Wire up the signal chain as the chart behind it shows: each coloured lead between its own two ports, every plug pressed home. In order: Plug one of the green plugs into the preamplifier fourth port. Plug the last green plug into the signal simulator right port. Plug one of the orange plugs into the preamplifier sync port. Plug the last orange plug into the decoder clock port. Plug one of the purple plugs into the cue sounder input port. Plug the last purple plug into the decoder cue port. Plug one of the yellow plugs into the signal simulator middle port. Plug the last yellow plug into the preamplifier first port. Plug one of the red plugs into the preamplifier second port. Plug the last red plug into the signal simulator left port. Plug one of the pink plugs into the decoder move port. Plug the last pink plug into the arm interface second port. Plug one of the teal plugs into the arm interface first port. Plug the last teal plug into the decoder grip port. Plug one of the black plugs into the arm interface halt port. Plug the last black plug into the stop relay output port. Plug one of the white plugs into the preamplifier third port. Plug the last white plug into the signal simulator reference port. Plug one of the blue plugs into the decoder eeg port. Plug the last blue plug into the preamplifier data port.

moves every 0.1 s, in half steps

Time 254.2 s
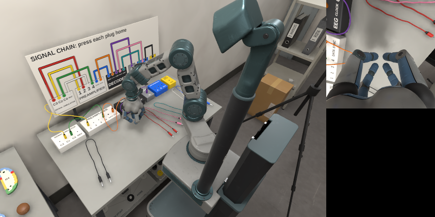C544 R477712448507600499539496408024t500478658i521500657m500522658r478500657e528601438

R625508528483496462500
R627508528485496462500
R629508529487496465500
R627512528486496467500
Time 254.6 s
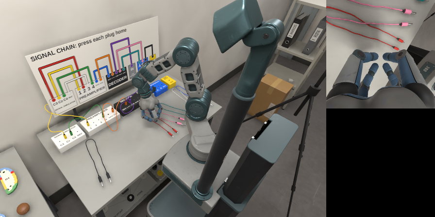C544 R505713454532594489538477410024t500478658i521500657m500522658r478500657e532601443

R625516528488496469500
R621520527490496471500
R612522523492498478500
R590524519495498485500
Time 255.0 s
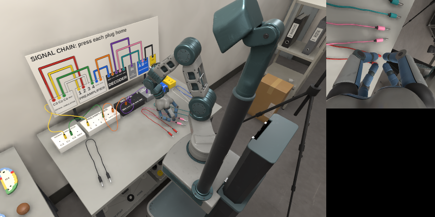C544 R530717459549585483534463414024t500478658i521500657m500522658r478500657e535603448

R567520514498498491500
R537512508
R516506503
R504502501
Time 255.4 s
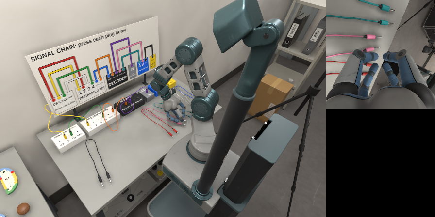C544 R540720461552583482533460414024t500478658i521500657m500522658r478500657e536604450

hold
hold
R500518508
R503536515
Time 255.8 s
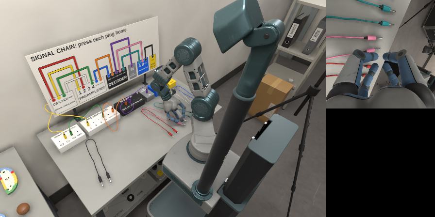C544 R540722462553583482533460414024t500478658i521500657m500522658r478500657e535605451

R504550519
R505552517
R504544511
R501532504
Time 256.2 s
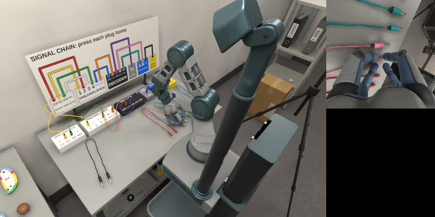C544 R541732465553583482533460414024t500478658i521500657m500522658r478500657e528611457

R500516502
hold
Ri495500500m500495500
hold
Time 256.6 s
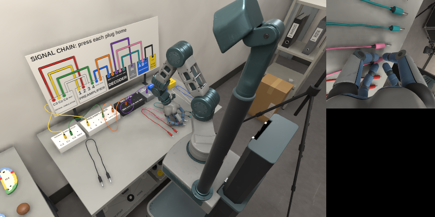C544 R541733465553583482533460414020t500480657i519500657m500519658r479500657e527612458

Ri495500500m500495500
Ri495500500m500495500
Ri495500500m500495500
Ri495500500m500495500
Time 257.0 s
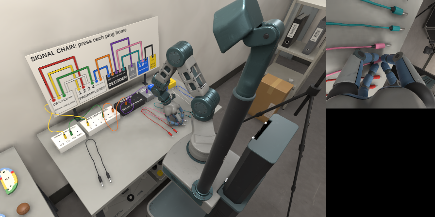C544 R541733465553583482533460414015t500480657i513500657m500514658r479500657e527612458

Ri495500500m500495500
Ri495500500m500494500
Ri494500500m500494500
Rt500504499i491500495m500491495r506500498
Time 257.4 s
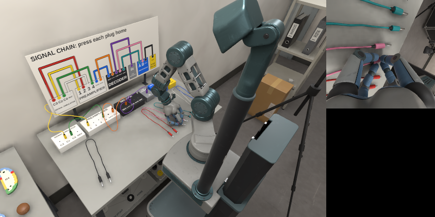C544 R541733465553583482533461414012t500480657i511500659m500511659r480500657e527612458

Rt500515492i475500482m500475482r523500488
Rt500524485i462500468m500462467r536500475
R500502498500500498500t500526483i460500464m500460464r538500471
Rt500524484i461500465r537500472
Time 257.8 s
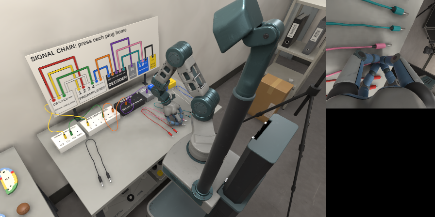C544 R541733465553583482533460414005t500484655i508500657m500508657r483500655e527613458

Rt500523486i462500467m500462467r535500474
Rt500519489i466500473m500466472r531500479
Ri466500472r531500478
Rt500519488i465500471m500464470r532500477
hold
Rt500520487i463500469m500463468r534500475
Rt500521487i463500468m500462467r534500474
R500498500t500521486i462500466m500461466r535500473
R496484499500502500500
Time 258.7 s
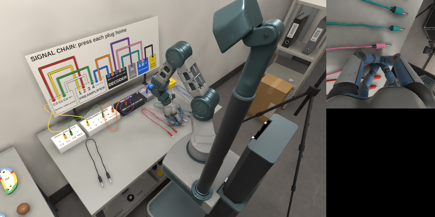C544 R541733465553583482533460414004t500485654i508500656m500508657r485500654e527612458

R490468498500508500500t500520488i464500470m500463469r533500476
R466468495500522500500t500515492i470500478m500470477r524500484
R442478492500534500500t500516491i470500476m500469476r525500483
R426490491498542500500t500518489i466500473m500465472r529500480
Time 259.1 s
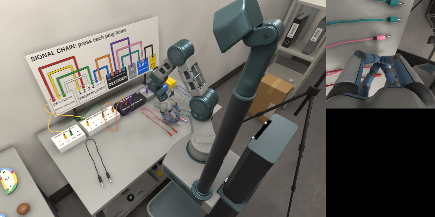C544 R532727463549583473517461410005t500485654i508500657m500509657r485500654e528610458

R424496490498546500500t500521487i463500468m500462468r532500476
R428504491500544500500t500522486i461500466m500461465r534500474
R435512491500540500500
R457524493500526502500
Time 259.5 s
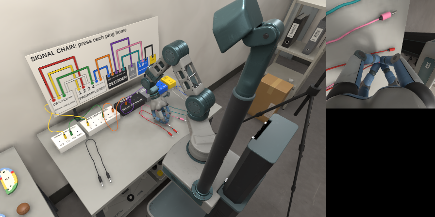C544 R517728461540583460490461409004t500485654i508500657m500508657r485500654e523613462

R482532498500514502500i462500467m500461466r533500475
R496524499t500515491i473500478m500472477r525500483
Rt500502498i496500493m500496493r506500496
Rt500492503i514500500m500514500r492500503
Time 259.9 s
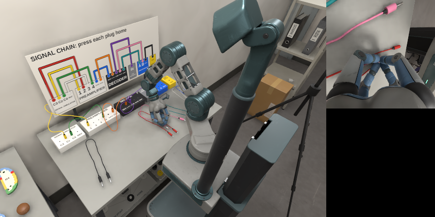C544 R516732461538583459487461409007t500484654i510500655m500510655r485500654e520616465

Rt500490504i516500502m500515502r490500504
Rt500490504r488500504
Rr491500503
Rt500496501m500503500r498500500
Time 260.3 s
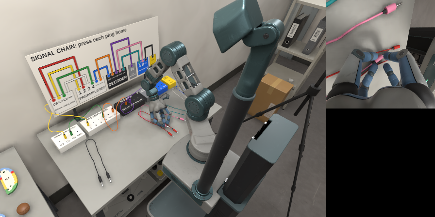C544 R516732461537583459487461409029t500476657i524500657m500524658r475500658e521616465

Rr499500500
hold
Rt500497501
hold
R500498502
R500490502t500496501
R500478500t500497501
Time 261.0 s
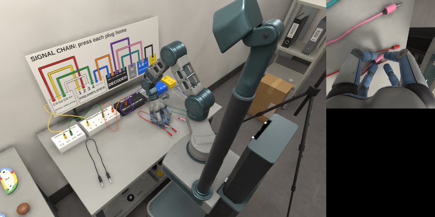C544 R516731461537583459487461409032t500474658i524500658m500525657r475500657e521615465

R502464498t500501500r501500500
R500456500
R500456500t500502499
R500464500
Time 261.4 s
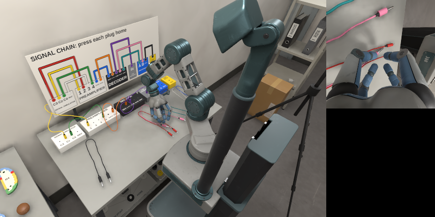C544 R516723461537583459487461409031t500474658i524500658m500525657r476500657e526610461

R500478500t500501500
R500490500
hold
hold
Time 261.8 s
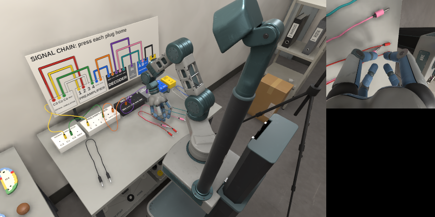C544 R516720461537583459487461409030t500475658i524500658m500525657r476500657e527609460

hold
R513490486t500503499i496500499m500496499r504500499
R530482474502498502500t500511495i484500493m500485493r516500493
R547484459503498505500t500504498i494500498m500495498r505500498
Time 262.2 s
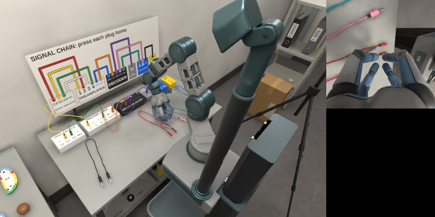C544 R520718457537584460488462408016t500482655i516500654m500517654r484500654e530607458

R555494452505498505500t500510495i485500492m500485492r515500492
R550508455t500498501i501500501m500502501r499500501
R540516465502500500500t500505498i491500496m500491496r509500496
R522514482t500494504i509500505m500508505r491500505
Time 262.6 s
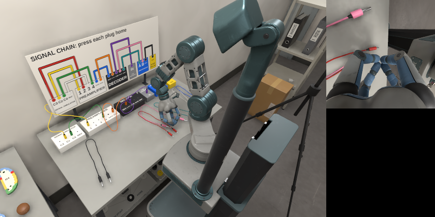C544 R530719449535586462489464407008t500485654i511500652m500512652r489500652e538602452

R507506493t500500501i499500500m500499500r500500501
Rt500494503i508500504m500508504r492500504
Rt500497502i506500503m500505503r494500503
hold
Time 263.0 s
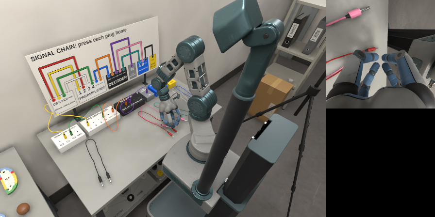C544 R530720448536585462489463408021t500480657i518500657m500519657r481500657e538602452

hold
hold
R507518506
R512538511
R516550513
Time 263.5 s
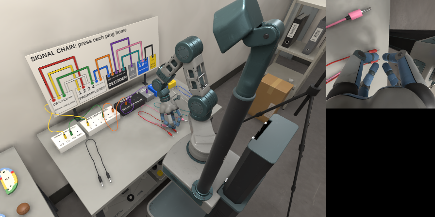C544 R531724449536585462489463408022t500479658i520500657m500520657r480500657e535604454

R512550513
R507542507
R504532503
R502518500
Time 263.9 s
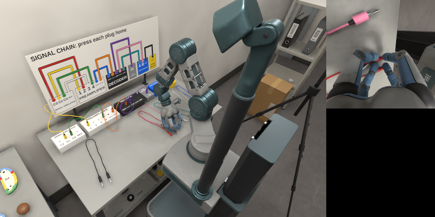C544 R533733451536585462489463408021t500480657i520500657m500520657r480500657e530610460

Rt500499500
Rt500501499i496500498m500496498r502500499
Rt500506497i489500495m500489495r509500496
Rt500510495i483500491m500483491r516500492
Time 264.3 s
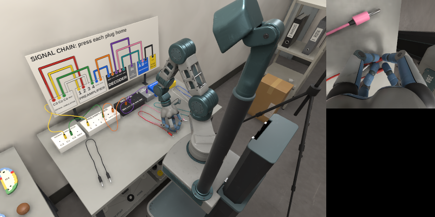C544 R533733451535585462489464408015t500483656i516500656m500516656r483500656e530610461

Rt500513494i481500489m500481489r520500489
Ri487500492m500487492
Rt500510495i489500494m500489494r517500491
R500500498t500517490i479500486m500479486r527500482
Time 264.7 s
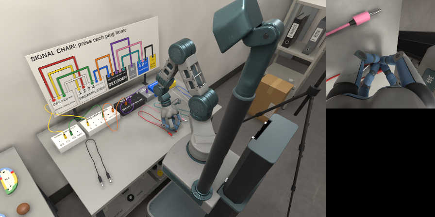C544 R533733451535586462489464407006t500485655i509500652m500510652r485500655e530610461

Rt500523485i471500478m500471478r535500473
Rt500524484i471500476m500471476r536500472
Rt500519487i474500480m500474480r530500477
Rt500515492i481500487m500481487r524500484
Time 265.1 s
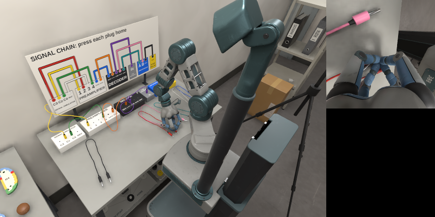C544 R533733451535585462489464408003t500487654i508500652m500509652r487500654e530610461

Rt500511494i486500491m500486491r519500488
Rt500509496i489500494m500489494r516500491
Rt500512493i485500490m500485490r520500487
Rt500515491i480500486m500480486r524500484
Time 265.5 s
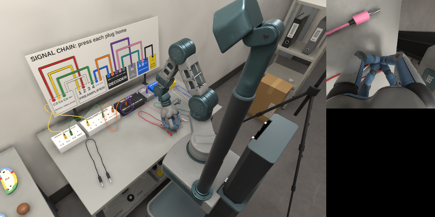C544 R533733451535585462489464408004t500486654i509500653m500509653r487500654e530610460

R498498500t500519488i475500481m500475481r529500479
R490480498502500500500t500521486i472500478m500472478r533500475
R478458498506500499500t500520487i473500479m500473479r532500476
R450442494515500499500t500515491i480500486m500480486r525500483
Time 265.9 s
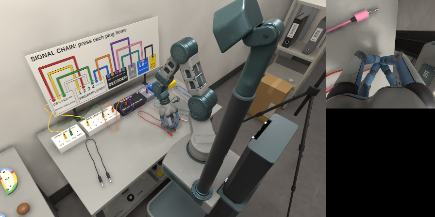C544 R530727451535587465489467406004t500486654i508500652m500509652r487500654e532607457

R422434490525500497500t500513493i483500489m500483489r522500486
R398432487535500497500t500516490i479500485m500479485r526500482
R389434485543500499500t500519489i476500482m500475482r529500479
R385436482550502504500t500521486i472500478m500472478r532500475
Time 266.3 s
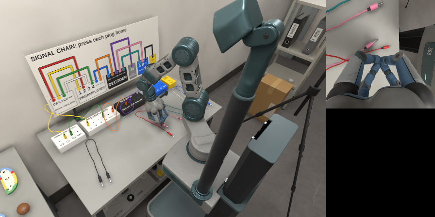C544 R509714449536593490489493401003t500486654i508500652m500509652r487500654e531600441

R383436482553500509500t500522485i471500476m500471476r534500473
R383436482556498516500
R381436482557496522500
R384438480557494530500
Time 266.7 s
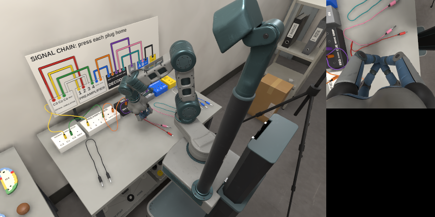C544 R484700447523593527488531406003t500487654i508500652m500509652r487500654e527598428

R386440480556490536500
R383444482550486543500
R381452484548484547500
R379472483543482550500
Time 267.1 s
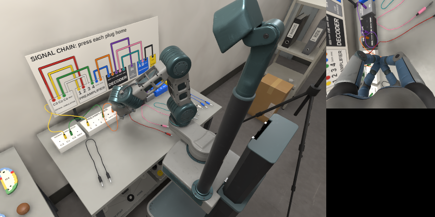C544 R459689444492581559482557420003t500486654i508500652m500509652r487500654e519598417

R376498478537478550500
R382534478530474551500e433536441
R391562482524474552500
R398580491517474548500
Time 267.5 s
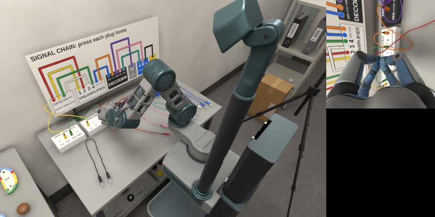C544 R434697441457559569473564428003t500487654i508500652m500509652r487500654e504605404

R401584504512474541500
R415578527508478532500
R433568545503484523500
R459558541501490513500
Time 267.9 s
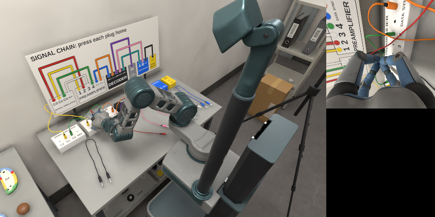C544 R417712447438545565469562428003t500486654i508500652m500509652r487500654e487623399

R479550520
R493534507
R497520504
R502512502t500518489i477500483m500477483r528500480
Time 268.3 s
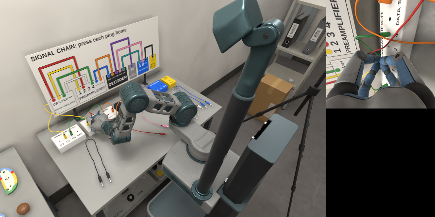C544 R415718448437544564470562427003t500486654i508500652m500509652r487500654e481630400

R502510500t500513493i484500489m500484489r521500487
R500512500t500508496i491500494m500491494r513500492
R500510500
R500508500m500490494r514500492
